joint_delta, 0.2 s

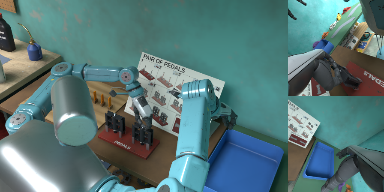R joints 26 134 26 106 120 -80 44, 422 -340 361, 0 0 -100, 97 -26 0, 96, tips 15 -12 123, 21 106 124, 4 106 125. L joints 111 26 -85 91 117 -67 -35, 497 9 117, 1 0 -100, 14 99 0, 3, tips 17 -34 106, 19 -58 108, 6 -45 63. Torso joints 187. Base. Camera -293 -671 1067, 61 52 -60, 66 -75 1

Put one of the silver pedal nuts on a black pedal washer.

R499500500500500500500500t500500500 L465404548335573306205497t500493497i501508495m500500500 B500500500
